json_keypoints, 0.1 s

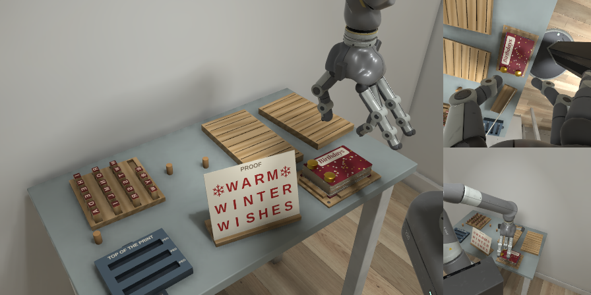R 226 -315 185, 0 0 -100, -77 64 0, 60, tips 0 -42 176, 30 125 157, 0 40 178, -30 124 157. Base. Camera 445 464 692, 5 -80 -60, -100 -4 -2
{"arm": {"points": [225.9, -315.2, 305.5, 256.3, -340.8, 185.5, 195.3, -289.7, 185.5], "thumb": [0.0, -42.5, 175.7], "index": [30.3, 124.6, 157.1], "middle": [0.0, 40.3, 178.1], "ring": [-30.3, 124.1, 157.4]}, "base": [0.0, 0.0, 0.000]}

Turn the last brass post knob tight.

{"done": true}
